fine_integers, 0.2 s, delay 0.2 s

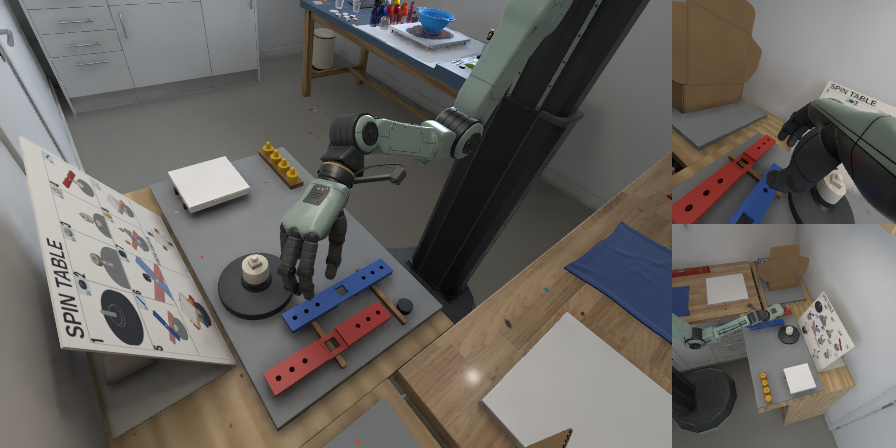R 717 115 135, 22 37 -90, 93 21 31, 55, tips 20 18 149, 31 92 150, 8 92 150, -13 48 79. Base. Camera 933 363 606, -49 -50 -71, -79 61 11
71734,11505,13510,-18199,-24056,-6822,5466,1986,1844,14896,3057,9201,15014,774,9239,14991,-1329,4846,7943,0,0,0

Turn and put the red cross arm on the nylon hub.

70720,14442,13136,-12801,-27818,-4848,5441,1986,1912,14899,3057,9278,14956,824,9271,14985,-1329,4847,8029,1,0,-1
